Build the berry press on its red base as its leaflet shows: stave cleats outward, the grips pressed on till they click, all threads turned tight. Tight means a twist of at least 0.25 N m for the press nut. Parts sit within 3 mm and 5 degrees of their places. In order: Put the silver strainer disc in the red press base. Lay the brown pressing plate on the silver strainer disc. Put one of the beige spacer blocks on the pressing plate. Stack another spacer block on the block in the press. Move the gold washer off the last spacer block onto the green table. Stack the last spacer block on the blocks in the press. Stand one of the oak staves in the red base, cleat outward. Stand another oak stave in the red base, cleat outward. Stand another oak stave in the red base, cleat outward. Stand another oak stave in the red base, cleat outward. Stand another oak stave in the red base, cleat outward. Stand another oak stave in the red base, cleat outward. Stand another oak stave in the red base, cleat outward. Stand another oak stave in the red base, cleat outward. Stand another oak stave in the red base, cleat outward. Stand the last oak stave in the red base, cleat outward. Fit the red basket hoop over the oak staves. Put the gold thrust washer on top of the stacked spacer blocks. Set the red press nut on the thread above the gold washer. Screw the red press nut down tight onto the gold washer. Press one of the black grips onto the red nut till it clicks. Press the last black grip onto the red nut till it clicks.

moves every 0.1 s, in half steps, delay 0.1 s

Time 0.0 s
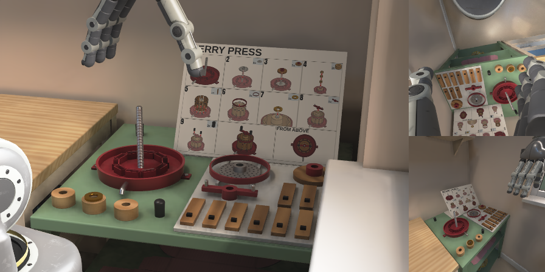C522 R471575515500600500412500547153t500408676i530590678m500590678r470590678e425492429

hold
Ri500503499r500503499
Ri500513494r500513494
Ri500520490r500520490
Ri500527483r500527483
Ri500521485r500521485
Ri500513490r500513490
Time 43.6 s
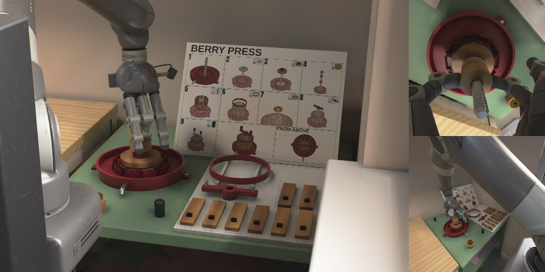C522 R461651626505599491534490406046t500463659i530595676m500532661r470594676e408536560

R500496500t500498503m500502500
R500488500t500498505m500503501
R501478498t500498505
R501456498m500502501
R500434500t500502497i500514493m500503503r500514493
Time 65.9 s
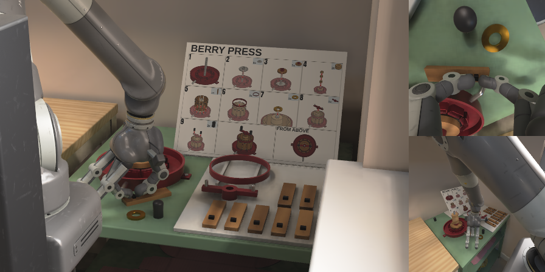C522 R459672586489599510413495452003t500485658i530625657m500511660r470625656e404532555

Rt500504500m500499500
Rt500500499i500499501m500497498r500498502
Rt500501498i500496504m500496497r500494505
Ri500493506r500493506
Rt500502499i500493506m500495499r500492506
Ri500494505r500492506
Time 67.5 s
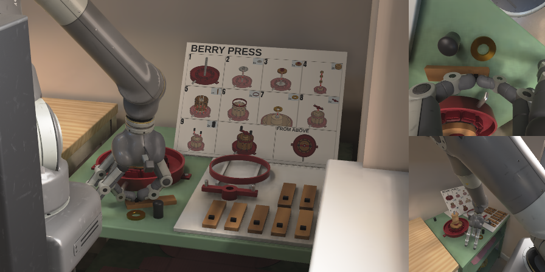C522 R461672581492599513403495476001t500486658i530610669m500510660r470606671e401532554

hold
Rt500502499m500497499
R500498500t500501500m500499500
Rt500499500m500501500
R500496500500498500500t500498500m500502500
R500486500498492499500t500496500m500504500
R500474500498480499500t500492500i500507495m500510500r500509494
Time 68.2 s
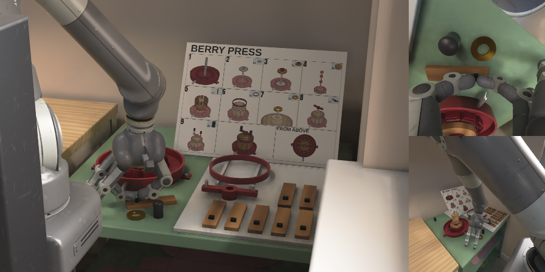C522 R461671581492599512403495475003t500485658i530610669m500511660r470606671e401531553

R500474500497458498500t500494500i500510492r500513490
R502480501495440497500i500509493r500513490
R502484501496432495500i500508493r500510492
R501482503496430495500i500506495r500507495
R500482500496430495500t500499500
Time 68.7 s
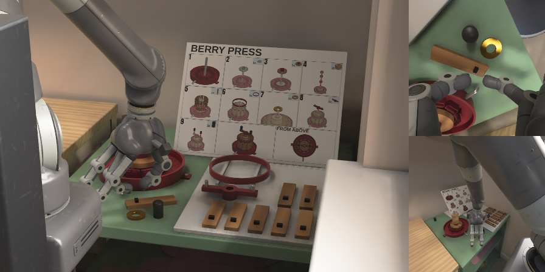C522 R461665581491599505427496432019t500478658i530621660m500520660r470622659e405526548

R499484502497432493500i500502498
R500494500498432492500
R500502500500432493500
R500512500500432493500i500503497
R501518498501434494500r500500499
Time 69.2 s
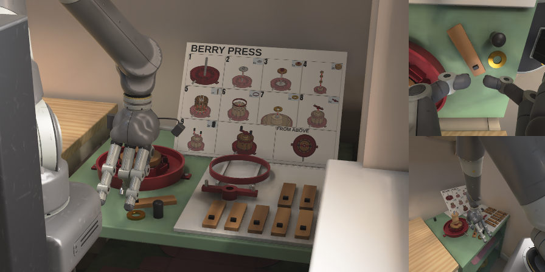C522 R461663581496600498485498401019t500478658i530621660m500520660r470624657e408522544

R500528500500446496500
R500532500500460496500r500501499
R500522500501478498500
Ri500504496
hold
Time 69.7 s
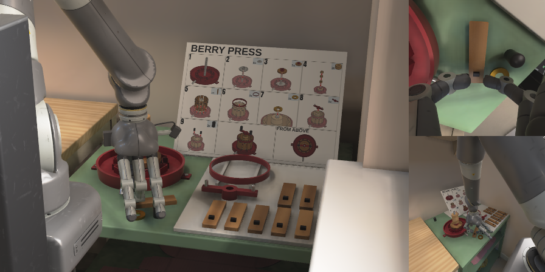C522 R461670581500600498524498403019t500478658i530622660m500520660r470625656e411523546

R498500499
R498502499t500504500i500503497m500495500
R500506500t500505500
R502512501m500495500
R502512501t500504500m500494500
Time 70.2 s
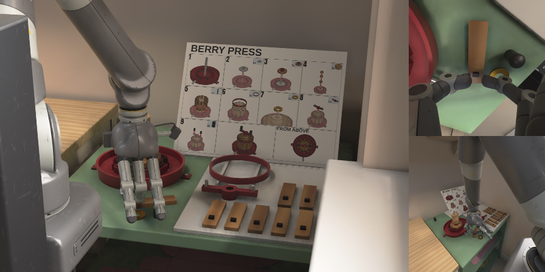C522 R461671581500600498523498403012t500481658i530621660m500516660r470625657e412524547

R500510500t500503500m500494500
R500506500t500504500m500494500
R500504500t500501500m500498500
Rt500501499i500502498m500497498r500498502
Ri500499500r500493506
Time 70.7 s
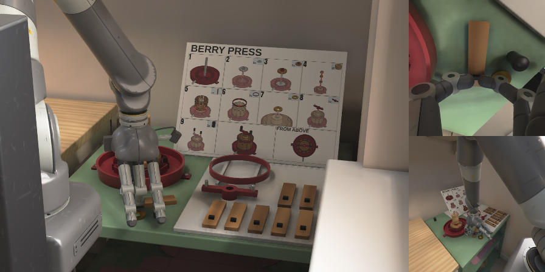C522 R461672581500600499523499403005t500484658i530621661m500512661r470625657e412524548

Ri500498501r500493506
Ri500499501r500493506
Rr500494505
hold
Ri500501499r500499501
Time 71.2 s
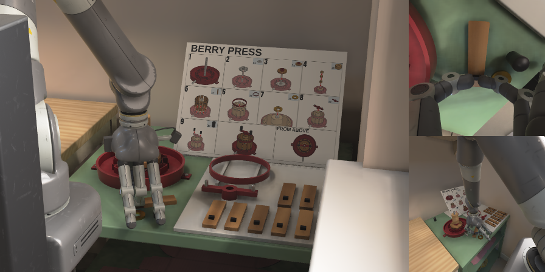C522 R461672581500600499523499403005t500483658i530617663m500512660r470614666e412524548

hold
R500498500r500502499
R500492500i500498501
R500484500i500497502m500497499
R500474500t500502499i500496502
R500462500i500496503m500497499
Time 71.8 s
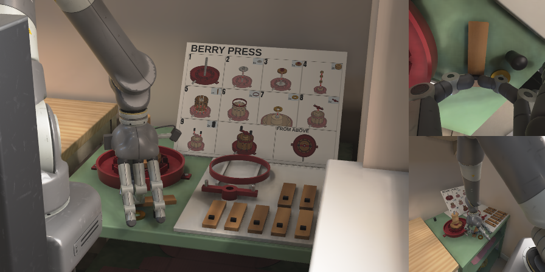C522 R461670581500600499523499403005t500483658i530614665m500511660r470614666e411523545

R500454500
R500452500
R501454498
R501458498
R500464500
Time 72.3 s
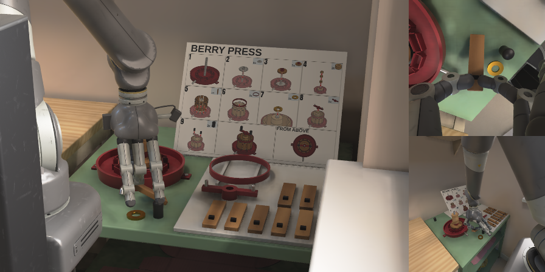C522 R461657581500600499523499403005t500483658i530611668m500511660r470614666e410517535

R500470500
R500474500
R500478500
R499482502
hold
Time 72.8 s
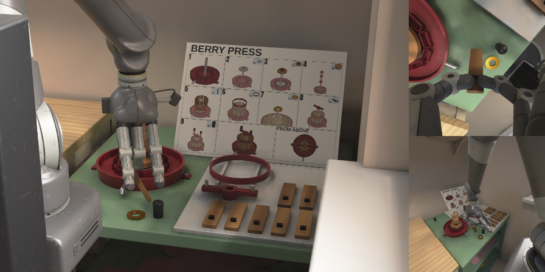C522 R461650581500600499523499403005t500483658i530611668m500511660r470614666e409514530

R500498500
hold
hold
R517476526500522512500t500503498i500499500m500494497
R533452555501544526500t500505498i500496502m500492496r500499501
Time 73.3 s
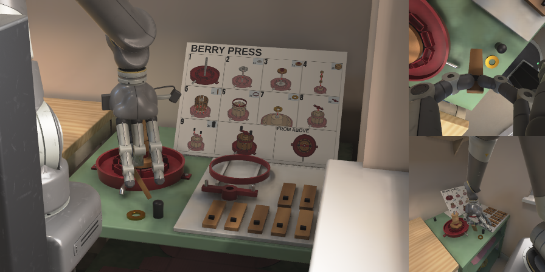C522 R462647583497600499517499401005t500483658i530610668m500511660r470614666e410514531

R543448568502552532500t500505497i500493504r500497502
R543454568505552531500i500492505m500492496r500496503
R542462570509552528500i500492505r500496503
R545472573511552528500i500493504r500496503
R546490574516552528500
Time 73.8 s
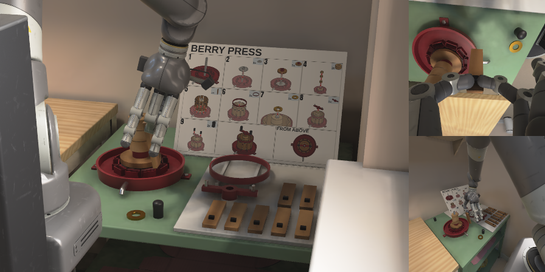C522 R473636603472595511468502405005t500483658i530600674m500511660r470609670e421522545

R539508570518550525500
R517536552513534517500
R494556534508516507500
R490542517
R495514504503502499500
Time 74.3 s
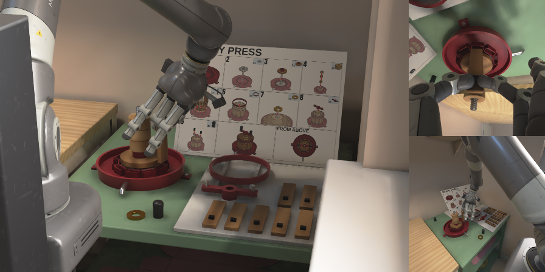C522 R476644616465590527444503417005t500483658i530598675m500511661r470608671e427530556

hold
hold
R499500502498498503500
R499500502494496506500
R502504501
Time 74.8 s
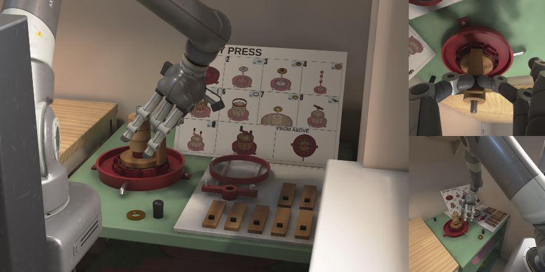C522 R476644615463589525445501416005t500483658i530598675m500511661r470608671e428531556

R499506502
R499510502
R500514500
R500516500
R501514498
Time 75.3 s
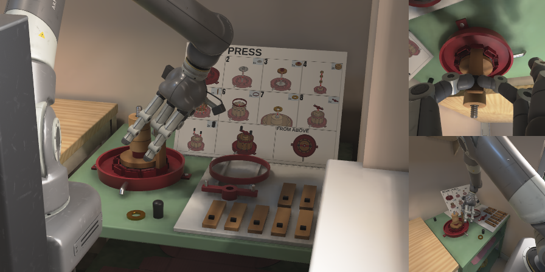C522 R476647616462589525445500416005t500483658i530598675m500511660r470608671e429533558

R501514498
R500512500
hold
hold
Rt500504498i500499500m500494497
R500498500t500501499m500498499
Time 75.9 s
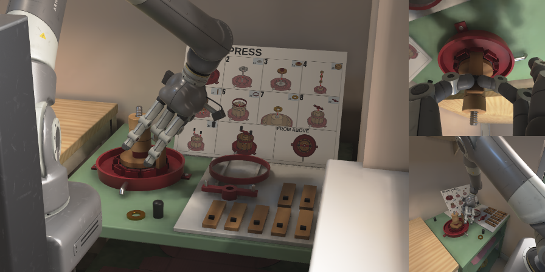C522 R476649616462589525445500416005t500483658i530597676m500511660r470608671e429534559

Rt500499500i500501500m500501500
R500496500t500498500i500501500m500502500
R505488496t500496500m500504500
R511478490498498499500t500494500i500511494m500509500r500507495
R518464478498486496500t500496500i500519488
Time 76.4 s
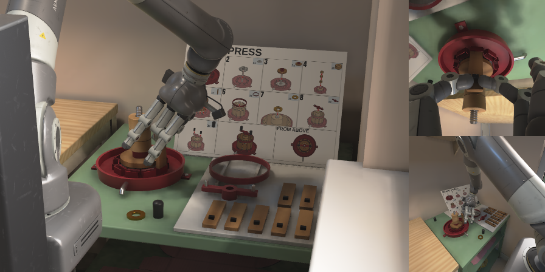C522 R477648615462589525445500416010t500481658i530598675m500514661r470608670e429532558

R523458465497470493500i500519487m500505500r500513490
R527474446495450490500i500515489r500510492
R529496431494436487500i500509492r500509493
R531514425495430485500i500506495r500505495
R531522425497430482500r500503497
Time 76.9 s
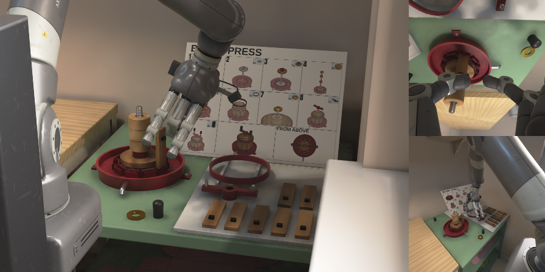C522 R484642601465593506484501401020t500478658i530622659m500520661r470622660e434528553

R531526425500430481500r500504496
R528530426501428482500r500503497
R528534426501428482500
R526536425504430481500
R525538427508430484500r500503497
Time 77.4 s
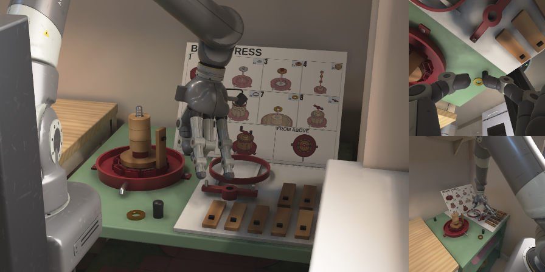C522 R492650580483598490550500413020t500477658i530625657m500520661r470619662e435523546

R527540428511430486500r500503497
R527542428513430487500r500503497
R526542429513432489500r500503497
R522548441512444491500
R516550458509460493500
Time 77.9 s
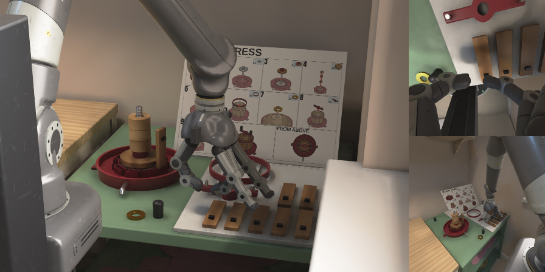C522 R500662561499600496592499462020t500477658i530625657m500520661r470616664e443518536

R507532476505480496500
R502510492r500506495
hold
R499500502500500500500
Rr500505496
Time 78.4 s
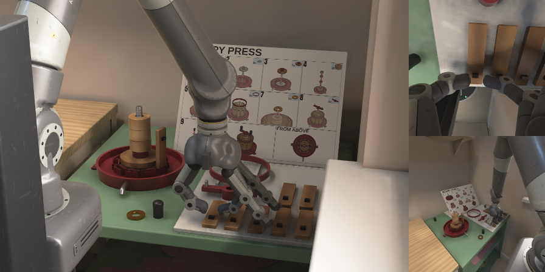C522 R502667557502600500597498475020t500477658i530625657m500520661r470618663e446519535

Rr500505496
Rt500504500m500495500r500506495
R499506497t500505500
R498512496t500505500m500494500
R499512497t500504500m500494500
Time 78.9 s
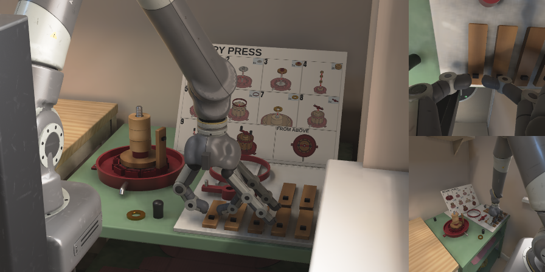C522 R502668557502600500597498475012t500481658i530625657m500516661r470623658e447519536

R501510498t500504500m500494500
R500506500m500494500
Rt500499499m500499499
R500504500t500501498i500498502m500497497r500499500
Ri500496504r500497503
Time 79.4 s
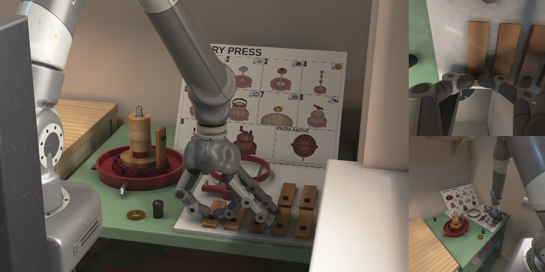C522 R502670556502600500597498475005t500483658i530625657m500512661r470623658e447520536

Ri500495505m500497499r500496503
Rt500501500i500495504r500498502
hold
Ri500498501r500496503
Ri500501499r500497502
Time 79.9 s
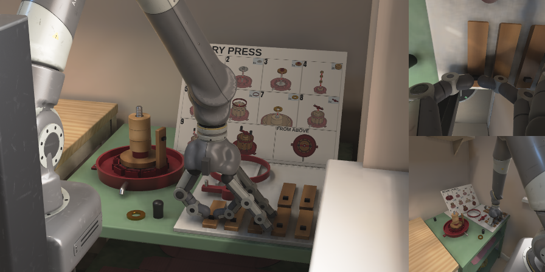C522 R502670556502600500597498475005t500483657i530615665m500511660r470618663e448520536

hold
R497498501r500497502
R497492501
R500482500t500502499r500496502
R502472501r500497502
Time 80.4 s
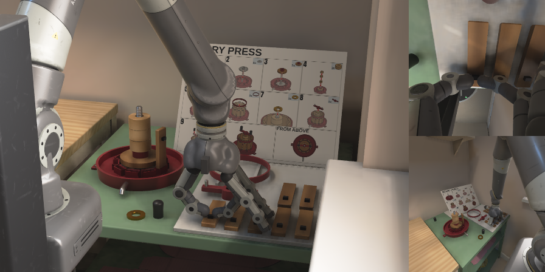C522 R501668556502600500597498475005t500483658i530613667m500511660r470612667e446519535

R500464500
R500456500
R501452498
R500454500
R500458500
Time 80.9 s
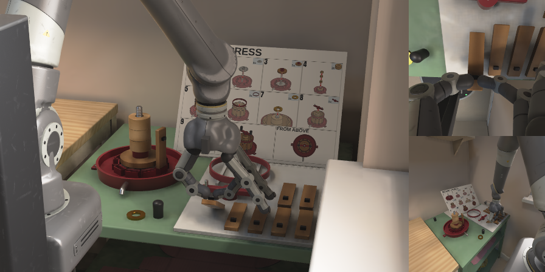C522 R502656556502600500597498475005t500483658i530613667m500511660r470610668e440514528

R500464500
R500470500
R500474500
R500478500
R500482500
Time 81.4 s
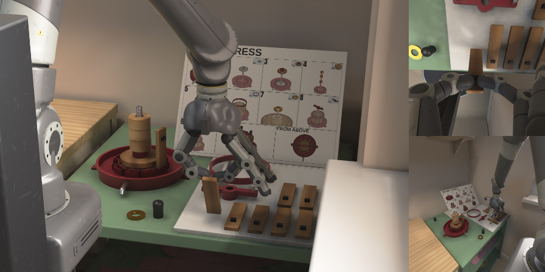C522 R501648556502600500597498475005t500483658i530613667m500511660r470610668e437511522

hold
hold
hold
R479482523495476501500t500504498i500503498m500495497r500499501
R458466543492450502500t500505497i500500499m500493496r500495503
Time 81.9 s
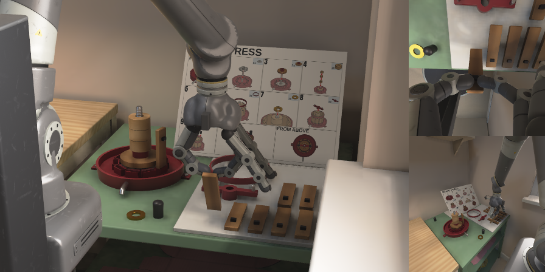C522 R500645558501600499598498482005t500483658i530613667m500511660r470610668e436510520

R449460551489442503500i500498501m500492496r500493504
R451462550487442502500i500497502r500493504
R451464550488442500500i500499500r500493504
R449466551489442498500r500493503
R449466551489442498500r500495503
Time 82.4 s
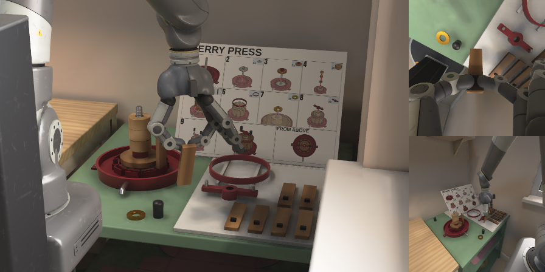C522 R486635572505599490593499537005t500483658i530604673m500511660r470600674e430509517

R451466550489442496500i500504497r500495502
R450470549490442494500
R446470551491442495500
R446472551491442495500
R446474551491444492500
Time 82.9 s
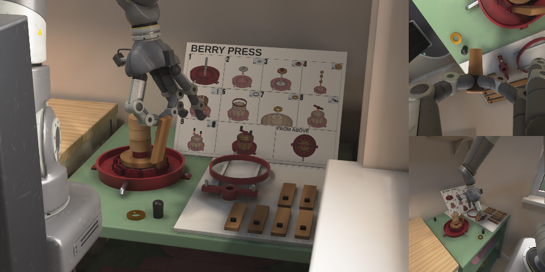C522 R472626585517598487558501581005t500483658i530602674m500511660r470595676e426508517

R444476550493444491500
R444480550495442490500
R446484551496442491500
R445490553497442489500
R443498552500442488500
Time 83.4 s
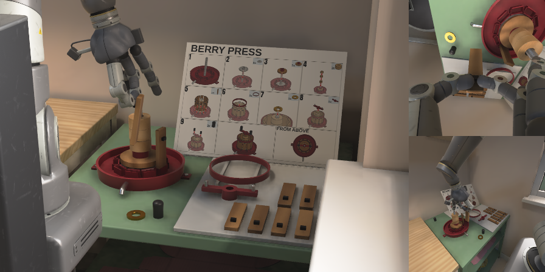C522 R457621600532595496507502600005t500483658i530602674m500511660r470595676e421508517

R445508549500444488500
R453526544502444489500
R457544540502442489500
R470560526503442490500
R484570516505446491500
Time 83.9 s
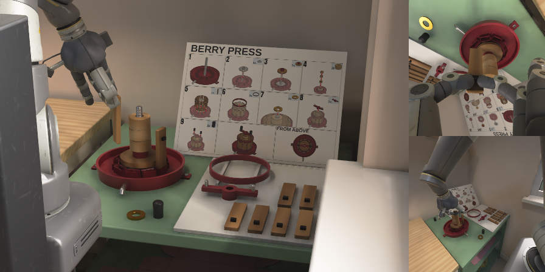C522 R444630612539591516454504589005t500483658i530602674m500511660r470595676e418509520

R502574513505462496500
R515572514504482498500
R515546509
R506516501
hold
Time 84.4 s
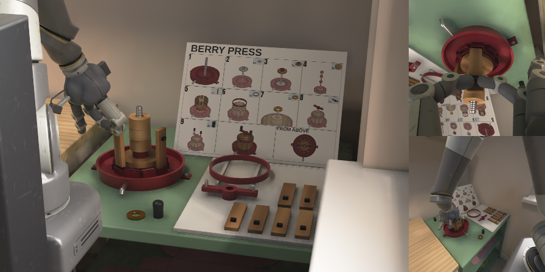C522 R446644615538589525439504579005t500483658i530602674m500511660r470595676e416512528

hold
R502500501
hold
hold
R503500499
hold
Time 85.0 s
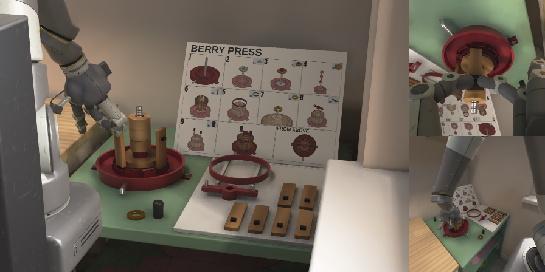C522 R446644615538589525439504579005t500483658i530602674m500511660r470595676e416512528

hold
hold
R500498500505496503500
R498498499510494506500
R499500497507496504500
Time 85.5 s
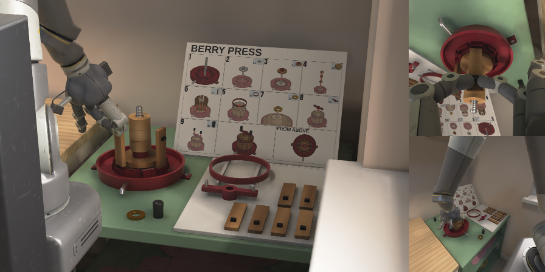C522 R446644615535589529437499578005t500483658i530602674m500511660r470595676e417511526

hold
hold
hold
hold
hold
R498500499
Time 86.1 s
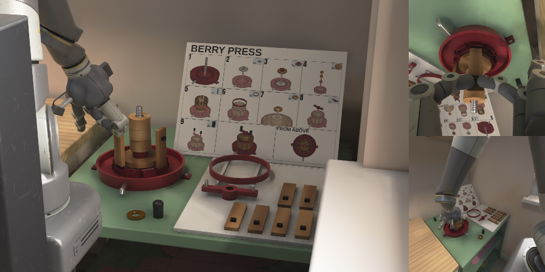C522 R446644615534589530437498577005t500483658i530602674m500511660r470595676e417511525

hold
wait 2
R503502499
R503506499
R503510499
R500514500
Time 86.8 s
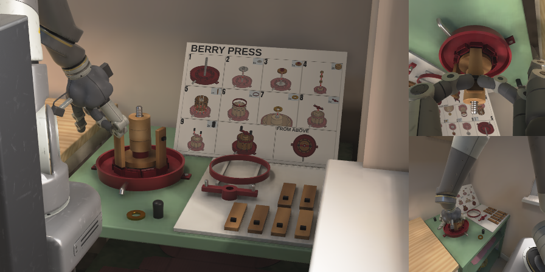C522 R446645615534589530437498577005t500483658i530602674m500511660r470595676e417512526

R500516500
R500516500
R500514500
R500510500
hold
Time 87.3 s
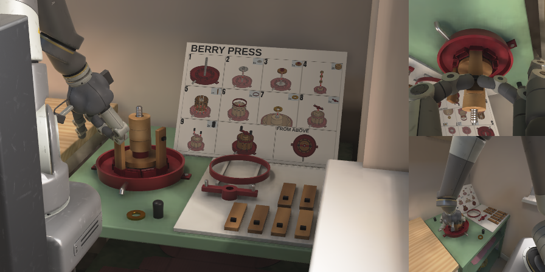C522 R446649615534589530437498577005t500483658i530602674m500511660r470595676e416513529

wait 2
Rt500503499i500503498m500496498
Rt500500501i500501500m500499500
R500498500t500498500m500502500
R500496500t500497500i500501499m500503500
R496488495t500494500i500505497m500508500r500505497
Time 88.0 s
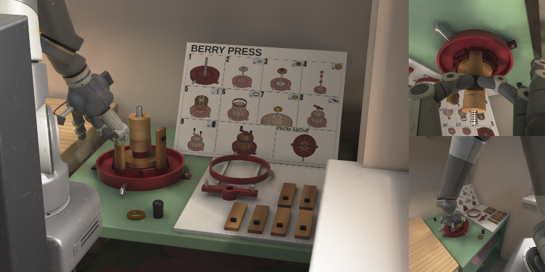C522 R446649615534589530437498577007t500482658i530602674m500512660r470595676e416513529

R491474492t500496500i500513491m500508500r500516492
R492448490499512502500i500517488r500517491
R500426488498526503500i500510493r500519488
R520420479496544507500r500514490
R541424466494560510500i500506495r500510492
